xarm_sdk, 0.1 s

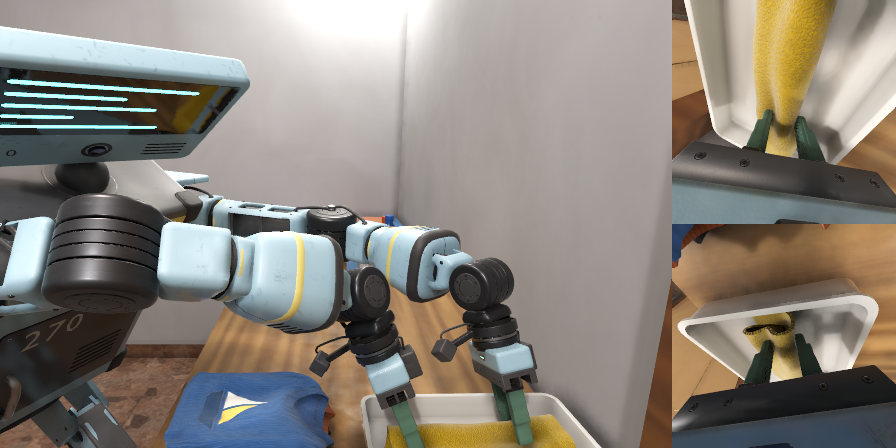R 638 87 41, 41 2 -91, -44 88 -17, 32. L 770 164 39, 33 -18 -93, -43 84 -32, 32. Base. Camera 761 -451 455, -40 89 -22, 91 41 2
right.set_servo_cartesian([638.3, 86.6, 41.0, -169.1, 21.9, -149.6])
right.set_gripper_position(246)
left.set_servo_cartesian([769.8, 163.5, 39.3, -160.7, 11.5, -148.7])
left.set_gripper_position(250)
base.move(0.0, 0.0, 0.0)

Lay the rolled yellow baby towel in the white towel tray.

right.set_servo_cartesian([638.3, 86.6, 41.1, -169.2, 21.9, -149.6])
right.set_gripper_position(292)
left.set_servo_cartesian([769.8, 163.5, 38.4, -160.8, 11.5, -148.7])
left.set_gripper_position(296)
base.move(0.0, 0.2, 0.0)
